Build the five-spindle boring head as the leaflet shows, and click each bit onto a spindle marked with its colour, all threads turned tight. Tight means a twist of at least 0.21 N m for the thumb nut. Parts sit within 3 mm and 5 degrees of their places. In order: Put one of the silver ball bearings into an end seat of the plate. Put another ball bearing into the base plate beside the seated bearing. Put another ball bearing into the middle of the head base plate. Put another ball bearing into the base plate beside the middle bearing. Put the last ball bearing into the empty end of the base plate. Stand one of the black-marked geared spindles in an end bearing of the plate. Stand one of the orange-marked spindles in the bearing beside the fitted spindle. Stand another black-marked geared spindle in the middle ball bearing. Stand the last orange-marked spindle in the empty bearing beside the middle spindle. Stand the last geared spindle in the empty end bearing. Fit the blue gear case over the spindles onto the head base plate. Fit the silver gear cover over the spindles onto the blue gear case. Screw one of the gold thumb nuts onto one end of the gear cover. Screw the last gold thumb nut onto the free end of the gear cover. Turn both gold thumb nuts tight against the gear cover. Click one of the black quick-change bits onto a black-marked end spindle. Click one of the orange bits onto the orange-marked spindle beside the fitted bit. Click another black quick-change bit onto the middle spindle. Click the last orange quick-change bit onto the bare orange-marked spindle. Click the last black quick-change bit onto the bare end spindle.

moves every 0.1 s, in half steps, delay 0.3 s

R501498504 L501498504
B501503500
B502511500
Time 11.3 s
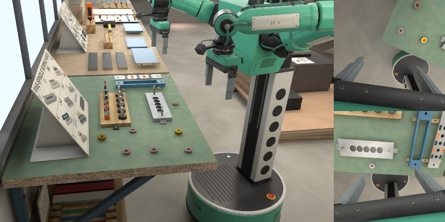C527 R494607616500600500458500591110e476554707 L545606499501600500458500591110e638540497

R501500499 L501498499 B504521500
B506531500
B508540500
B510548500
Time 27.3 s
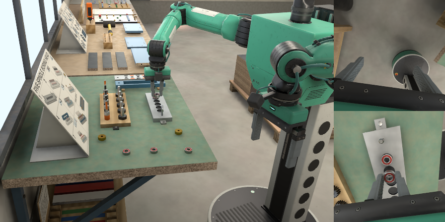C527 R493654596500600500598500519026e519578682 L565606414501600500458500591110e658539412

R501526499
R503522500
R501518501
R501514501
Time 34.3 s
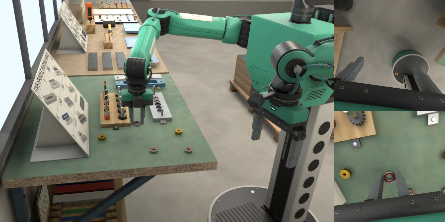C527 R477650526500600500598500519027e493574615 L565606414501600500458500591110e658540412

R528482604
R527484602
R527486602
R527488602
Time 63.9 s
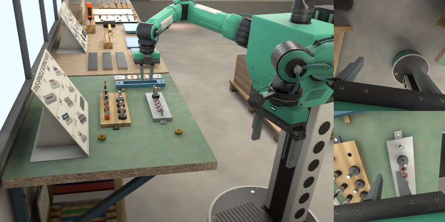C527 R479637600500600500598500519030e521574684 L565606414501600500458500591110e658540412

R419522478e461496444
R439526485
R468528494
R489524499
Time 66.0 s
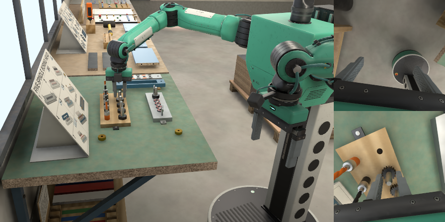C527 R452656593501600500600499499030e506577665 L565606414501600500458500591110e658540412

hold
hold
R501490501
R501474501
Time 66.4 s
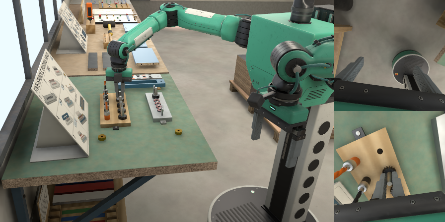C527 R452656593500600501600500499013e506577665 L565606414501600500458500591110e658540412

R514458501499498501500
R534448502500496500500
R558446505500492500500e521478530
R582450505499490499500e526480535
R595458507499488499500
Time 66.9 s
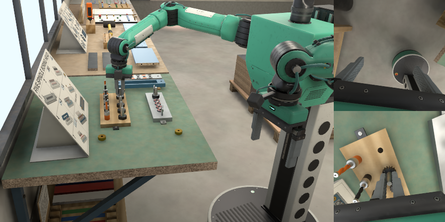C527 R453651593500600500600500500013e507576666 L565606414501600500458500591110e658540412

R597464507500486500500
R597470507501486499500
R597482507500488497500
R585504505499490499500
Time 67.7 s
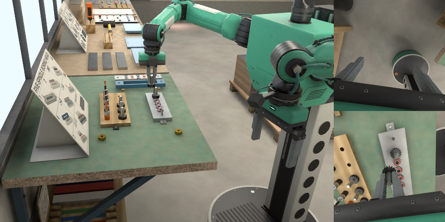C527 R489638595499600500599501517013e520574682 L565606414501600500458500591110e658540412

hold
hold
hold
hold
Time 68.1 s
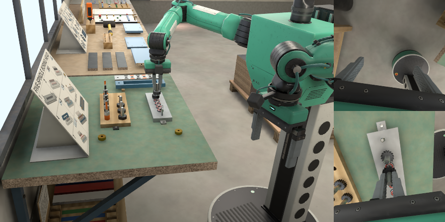C527 R493647595500600500598500518013e520575683 L565606414501600500458500591110e658540412

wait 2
R500498500
hold
R501498501
hold
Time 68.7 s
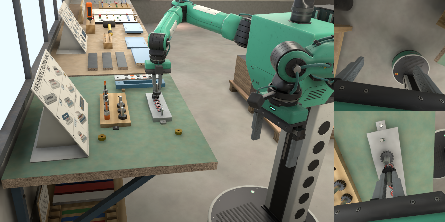C527 R493646595500600500598500518013e520575683 L565606414501600500458500591110e658540412

hold
R501508501
R501518501
R501520501
R501518501
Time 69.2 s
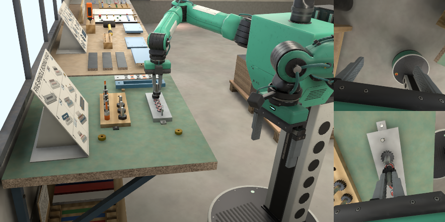C527 R493647595500600500598500518013e520575683 L565606414501600500458500591110e658540412

R503516500
R503514500
R501512501
R501510501
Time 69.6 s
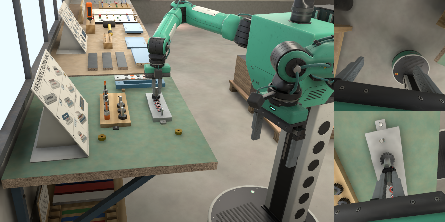C527 R493652596500600500598500518013e519576682 L565606414501600500458500591110e658540412

R503506500
hold
hold
R501504501499498499514
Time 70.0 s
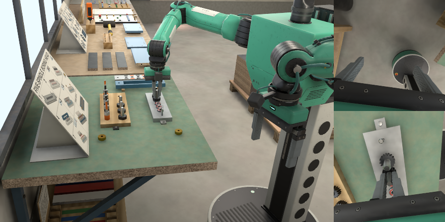C527 R493654595500600500598500518013e519577682 L565606414501600500458500591110e658540412

hold
R501502501500500500500
R503498500
R504496502
R503482500
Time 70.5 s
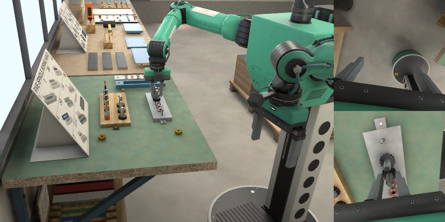C527 R493655595500600500598500519027e519577682 L565606414501600500458500591110e658540412

R500464500
R496442498
R486428496
R464436487e487472482
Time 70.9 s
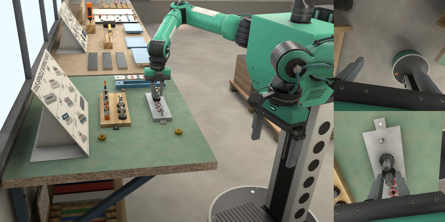C527 R493653595500600500598500519027e519577682 L565606414501600500458500591110e658540412

R440454475500500500503
R423478467
R414498464
R411508464
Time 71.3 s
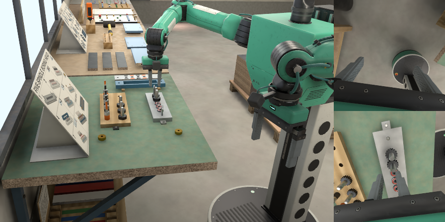C527 R489640594500600500598500519027e519573681 L565606414501600500458500591110e658540412

R413514465
R418520469e461500435
R428526470e465500437
R454530482
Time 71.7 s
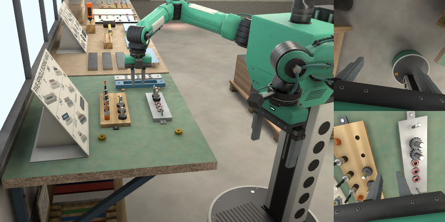C527 R470638586501600500598499519030e510571669 L565606414501600500458500591110e658540412

R481528493
R494516500
hold
hold
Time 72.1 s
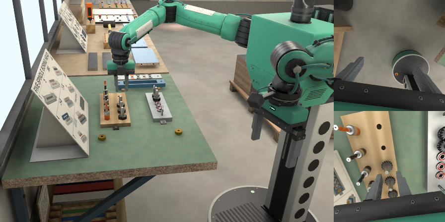C527 R455644580501600500598499519030e503571658 L565606414501600500458500591110e658540412

hold
R503510500
R503522500
R501532501
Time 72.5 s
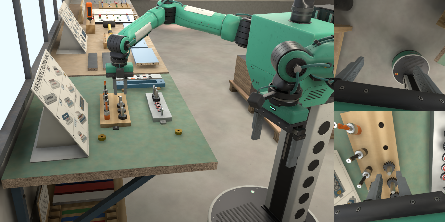C527 R454646580500600500598500519030e503572657 L565606414501600500458500591110e658540412

R501538501
R501532501
R501520501
R504508502
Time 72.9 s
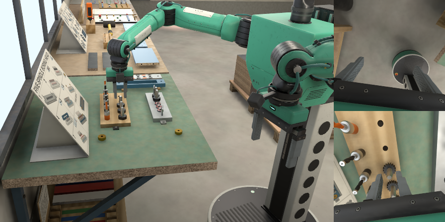C527 R454652580500600500598500519030e502574656 L565606414501600500458500591110e658540412

hold
R501498501
R501498501500500500470
hold
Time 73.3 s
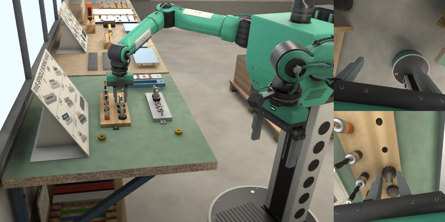C527 R454656580500600500598500519030e502576656 L565606414501600500458500591110e658540412

hold
hold
R501496501
R501482501
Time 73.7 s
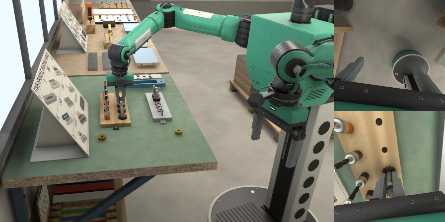C527 R454656580500600500598500519013e502576656 L565606414501600500458500591110e658540412

R506464500
R529452506
R557450513
R585458520e526480544
R602470521
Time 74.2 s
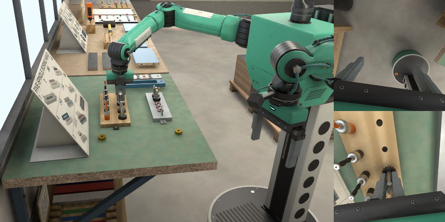C527 R455652580500600500598500519013e502575657 L565606414501600500458500591110e658540412

R608478522
R606484523
R597492521
R583502517
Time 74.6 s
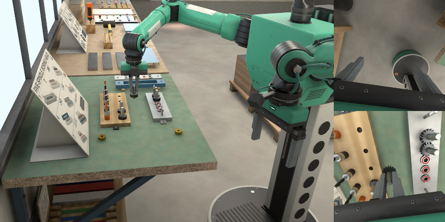C527 R472644583500600500598500519013e508571667 L565606414501600500458500591110e658540412

R550518511e508504509
R520528504
R506520500
hold
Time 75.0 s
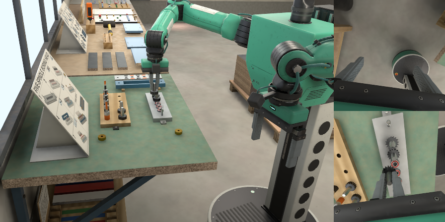C527 R492642587500600500598500519013e515573676 L565606414501600500458500591110e658540412

hold
hold
hold
R501512501
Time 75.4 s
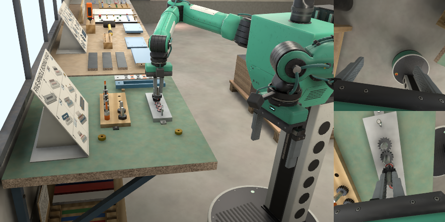C527 R495647587500600500598500519013e515574676 L565606414501600500458500591110e658540412

R500524500
R501526501
R501520501
R501518501
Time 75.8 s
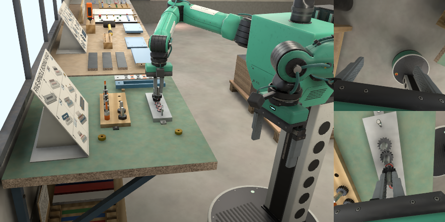C527 R495648587500600500598500519013e514574676 L565606414501600500458500591110e658540412

R501516501
R501510501
hold
hold
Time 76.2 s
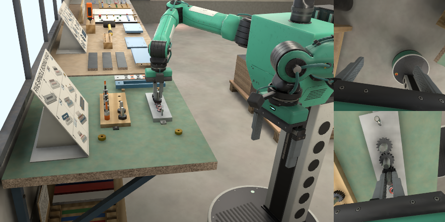C527 R495653588500600500598500519013e514576675 L565606414501600500458500591110e658540412

hold
R501504501500500500514
hold
hold
hold
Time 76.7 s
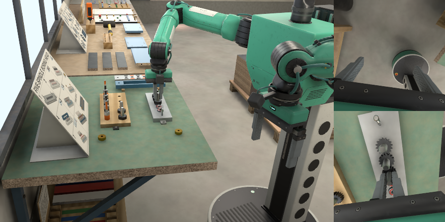C527 R495654588500600500598500519013e514576675 L565606414501600500458500591110e658540412

R503488500
R503472500
R499452499
R492432497e501474499
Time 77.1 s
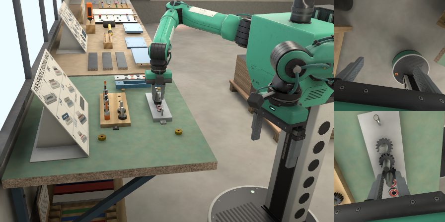C527 R494655588500600500598500519027e514576675 L565606414501600500458500591110e658540412

R474430486
R452446473
R433470461500500500503
R420490453
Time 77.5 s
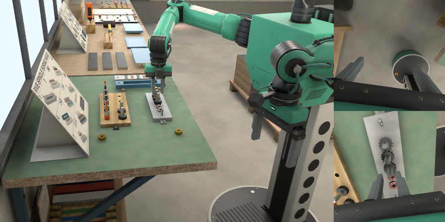C527 R494645587500600500598500519027e514573676 L565606414501600500458500591110e658539412

R415504453e461490433
R415510453e462494427
R419516454e464502427
R424524458
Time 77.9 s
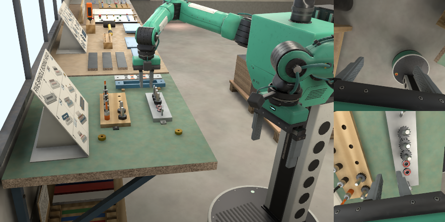C527 R479637579500600500598500519030e508570666 L565606414501600500458500591110e658539412

R442528468
R468530483
R490524495
hold
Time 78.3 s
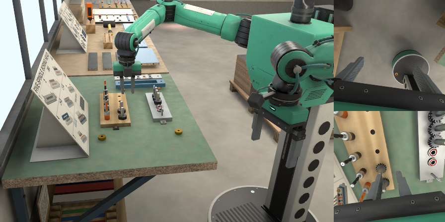C527 R461641569501600500598499519030e501570651 L565606414501600500458500591110e658540412

hold
hold
R501500501
R501502501500502500500
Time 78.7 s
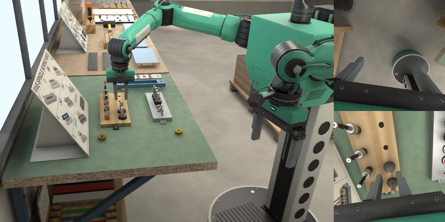C527 R457646566500600500598500519030e499572647 L565606414501600500458500591110e658540412

R501504501500508500500
R501510501500516500500
R501516501500522500500
R501522501500522500500
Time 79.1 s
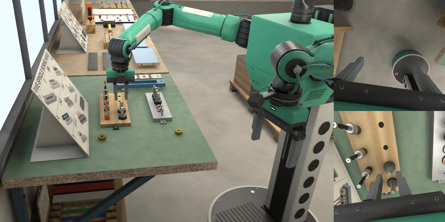C527 R457646566500600500598500517030e499572647 L565606414501600500458500591110e658540412

R501528501500518500500
R501528501500510500500
R501526501
R501516501
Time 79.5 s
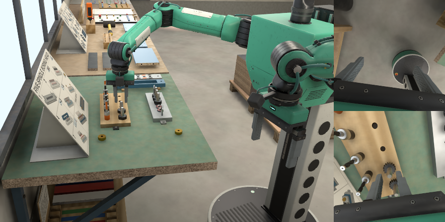C527 R457650566500600500600500504030e498574647 L565606414501600500458500591110e658540412

R501506501
hold
R501498501500500500470
hold
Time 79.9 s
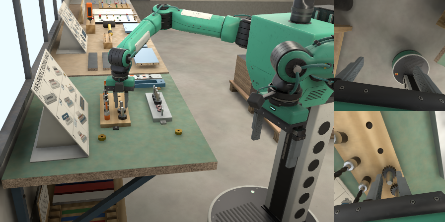C527 R457656566501600500600499499030e498576646 L565606414501600500458500591110e658540412

hold
hold
R501496501
R501484501
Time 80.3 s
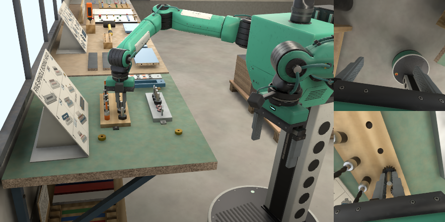C527 R457656566501600500600499499013e498576646 L565606414501600500458500591110e658540412

R505470503
R518460508499498501500
R536456513499494501500e511476525
R560460522500492500500e516478536
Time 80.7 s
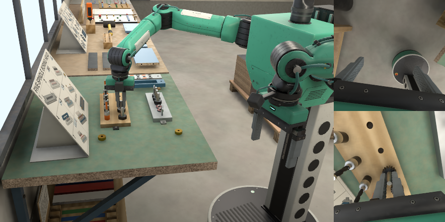C527 R457654566501600500600499499013e498576646 L565606414501600500458500591110e658540412

R579468529501490499500e520484544
R587476532501488499500e524490551
R590480532500488500500e524496548
R590484532499488499500e526496547
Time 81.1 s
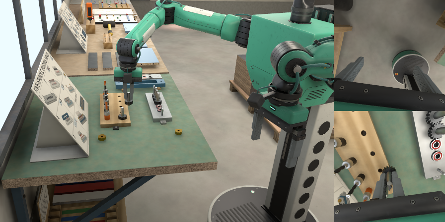C527 R469645570500600500600500505013e502571655 L565606414501600500458500591110e658540412

R587488532500488497500
R575498527501488499500
R558508520501492499500
R532520512
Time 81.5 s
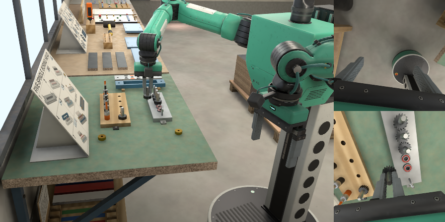C527 R486642576500600499599500513013e507570664 L565606414501600500458500591110e658540412

R512526505500498500500
R504516502
R501504501
hold
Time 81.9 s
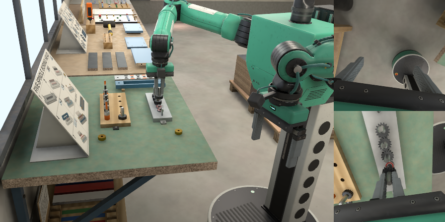C527 R496645580500600500598500518013e510571669 L565606414501600500458500591110e658540412

hold
R501512501
R500526500
R500526500
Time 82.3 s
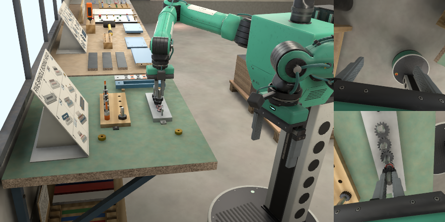C527 R496646580500600500598500519013e510572669 L565606414501600500458500591110e658540412

R501520501
R504518502
R504516502
R501508501
